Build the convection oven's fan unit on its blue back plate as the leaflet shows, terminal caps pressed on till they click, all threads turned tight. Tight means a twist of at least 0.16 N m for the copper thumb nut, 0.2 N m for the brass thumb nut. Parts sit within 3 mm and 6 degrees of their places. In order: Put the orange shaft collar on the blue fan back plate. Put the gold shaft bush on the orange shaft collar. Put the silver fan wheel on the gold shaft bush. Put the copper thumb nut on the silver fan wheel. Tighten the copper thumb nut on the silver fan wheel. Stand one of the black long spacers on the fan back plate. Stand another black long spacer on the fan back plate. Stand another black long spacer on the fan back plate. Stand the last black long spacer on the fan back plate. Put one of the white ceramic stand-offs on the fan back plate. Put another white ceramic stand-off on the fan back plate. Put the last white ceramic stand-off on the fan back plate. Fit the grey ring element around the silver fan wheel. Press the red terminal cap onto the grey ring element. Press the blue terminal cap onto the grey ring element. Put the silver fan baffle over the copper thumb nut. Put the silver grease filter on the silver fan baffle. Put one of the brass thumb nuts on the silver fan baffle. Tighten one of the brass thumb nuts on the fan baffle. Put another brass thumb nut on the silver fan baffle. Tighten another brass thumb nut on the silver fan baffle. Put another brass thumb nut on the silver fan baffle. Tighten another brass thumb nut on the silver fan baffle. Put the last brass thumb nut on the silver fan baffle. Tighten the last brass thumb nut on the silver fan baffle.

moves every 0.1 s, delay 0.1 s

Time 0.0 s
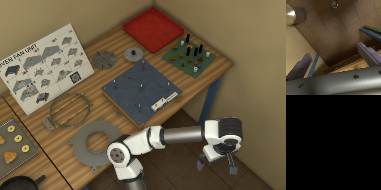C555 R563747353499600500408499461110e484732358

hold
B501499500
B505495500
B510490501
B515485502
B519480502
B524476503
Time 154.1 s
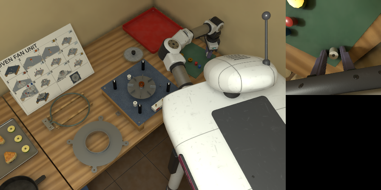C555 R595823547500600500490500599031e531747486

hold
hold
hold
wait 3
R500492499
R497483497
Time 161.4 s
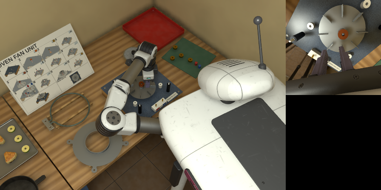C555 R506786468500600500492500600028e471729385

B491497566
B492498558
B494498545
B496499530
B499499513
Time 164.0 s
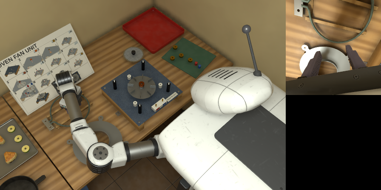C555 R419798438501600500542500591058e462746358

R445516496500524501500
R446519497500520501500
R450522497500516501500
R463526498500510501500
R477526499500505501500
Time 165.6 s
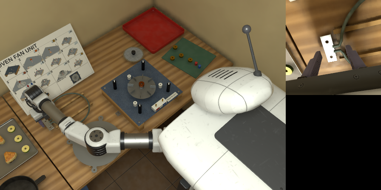C555 R386819435500600500575500566058e457759380

R500507500
R500503500
hold
R500500500500500500460
R500500500500500500460
R500500500500500500460
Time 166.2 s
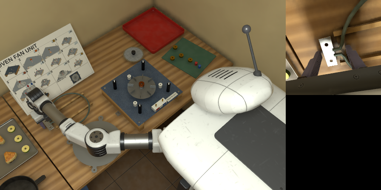C555 R386822435500600500575500566058e457761380

hold
R500500500500500500460
R500500500500500500490
R500500500500500500490
R500500500500500500490
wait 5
R500491500
R502481500
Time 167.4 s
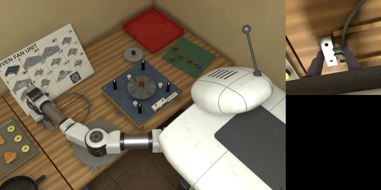C555 R386822435500600500575500566045e457761380

R507466501501499500500
R514457500501496499500
R525455499501492499500
R536459498500488499500
R544466496500484499500e508484465
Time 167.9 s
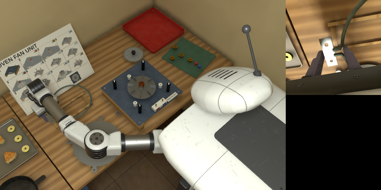C555 R391806435500600500571500570045e458752374

R548471495501481499500e510488463
R551476495501479499500
R553479497500479499500
R554481499500480499500
R555484501501481499500
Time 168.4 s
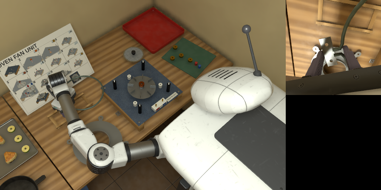C555 R418791433499600499541501591045e463744356

R555486503501481499500
R555487504501480499500
R555488506501480499500
R556490507501481498500
R556492509501482498500
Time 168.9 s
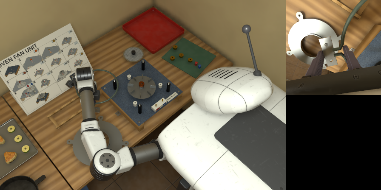C555 R446785435499600499508501600045e468737348

R556493510501481499500
R556493511501481499500
R556494513501481499500e502484509
R555496514501482499500e496494515
R555498516501482499500e492499520
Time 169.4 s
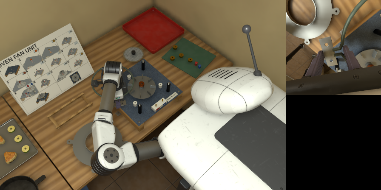C555 R475782440500600499475501597045e471728349

R555500517501482499500e492496525
R555501518501481500500e489498532
R554504518501482500500e491495537
R552507518501484499500e496487540
R550514518501486499500e500482541
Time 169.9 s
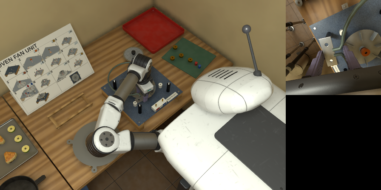C555 R502783448500600500445500584045e466726363

R546520516501489499500e499491544
R532527511501493500500
R517529506e503491521
R505524502501499500500e506487508
R501516500e506488503
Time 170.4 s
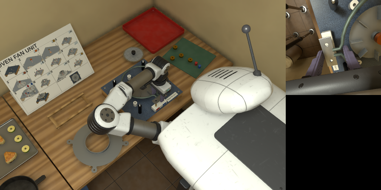C555 R519795454500600499434501575045e466720382

Re504494500
R499502500
hold
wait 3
R500500500
R500503499e503495500
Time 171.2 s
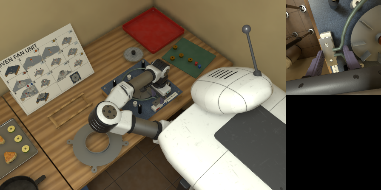C555 R519798454501600500434501575045e468717382

R501505499e505492501
R501505499e504493501
R500504500e503495502
R499504501e503495502
R499504501e503495502
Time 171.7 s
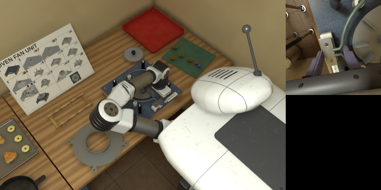C555 R519801453501600500434501575045e469715383

R500505500e503496502
R501505500501500501500e503496502
R500505500e503496502
R500504500e503495502
R500504500e503495502
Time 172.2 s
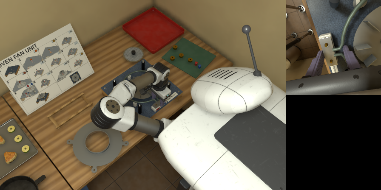C555 R519804453500600500434500575045e470713384

R500503500e502496502
Re501498501
hold
hold
R500501500500500500510
R500501500500500500509
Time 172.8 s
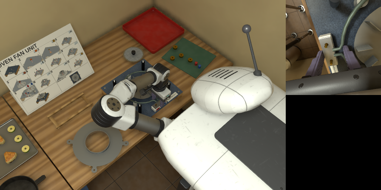C555 R519805453500600500434500575045e471712385

hold
hold
hold
hold
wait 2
R500491500e498505495
